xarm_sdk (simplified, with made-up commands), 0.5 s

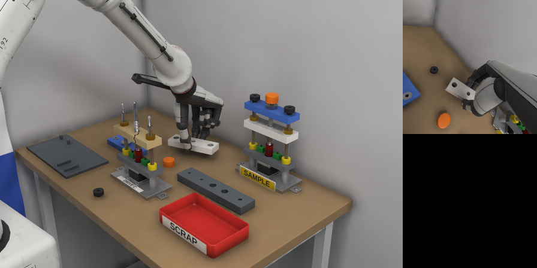R 752 101 46, 0 0 -100, 97 23 0, 38, tips 21 38 177, 33 96 178, 9 97 177, -15 61 80, -31 59 72. Base. Camera -166 -754 651, 67 61 -42, 66 -75 -1
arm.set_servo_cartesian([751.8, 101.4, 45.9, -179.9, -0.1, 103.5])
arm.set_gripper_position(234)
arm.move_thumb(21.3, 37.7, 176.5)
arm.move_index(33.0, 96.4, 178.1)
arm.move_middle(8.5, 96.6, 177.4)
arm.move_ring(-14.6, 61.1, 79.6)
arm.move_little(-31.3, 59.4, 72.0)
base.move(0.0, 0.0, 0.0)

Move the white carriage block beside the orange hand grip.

arm.set_servo_cartesian([752.0, 100.1, 20.5, -179.8, 0.4, 103.7])
arm.set_gripper_position(142)
arm.move_thumb(25.9, 75.8, 163.5)
arm.move_index(30.6, 75.2, 172.1)
arm.move_middle(7.9, 78.8, 170.5)
arm.move_ring(-14.9, 61.5, 79.4)
arm.move_little(-30.7, 59.4, 72.0)
base.move(-0.1, 0.0, 0.0)
